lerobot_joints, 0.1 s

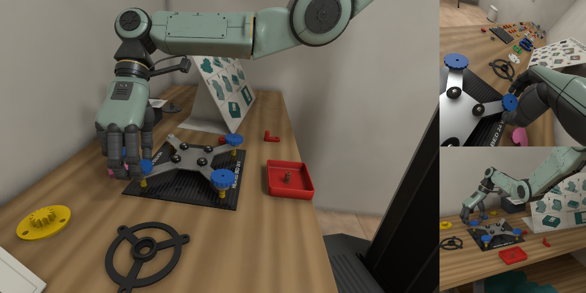R joints 15 39 51 37 -90 -90, 698 -42 61, 0 0 -100, 27 96 0, 51, tips 20 21 149, 31 91 150, 9 91 150, -13 48 79. Torso joints 664. Camera 611 375 317, -16 -86 -48, -99 17 2
{"j1.pos": 15.4, "j2.pos": 39.1, "j3.pos": 51.0, "j4.pos": 37.0, "j5.pos": -90.1, "j6.pos": -89.6, "grip.pos": 44, "thumb_x.pos": 19.8, "thumb_y.pos": 21.3, "thumb_z.pos": 148.8, "index_x.pos": 31.0, "index_y.pos": 91.1, "index_z.pos": 150.4, "middle_x.pos": 8.6, "middle_y.pos": 91.3, "middle_z.pos": 149.9, "ring_x.pos": -13.3, "ring_y.pos": 48.4, "ring_z.pos": 79.2, "t1.pos": 664.0}

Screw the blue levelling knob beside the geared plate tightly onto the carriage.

{"j1.pos": 15.3, "j2.pos": 39.1, "j3.pos": 50.9, "j4.pos": 37.0, "j5.pos": -90.0, "j6.pos": -89.6, "grip.pos": 42, "thumb_x.pos": 19.8, "thumb_y.pos": 22.3, "thumb_z.pos": 148.8, "index_x.pos": 31.0, "index_y.pos": 88.1, "index_z.pos": 150.4, "middle_x.pos": 8.6, "middle_y.pos": 89.3, "middle_z.pos": 149.9, "ring_x.pos": -13.3, "ring_y.pos": 49.0, "ring_z.pos": 78.6, "t1.pos": 664.0}
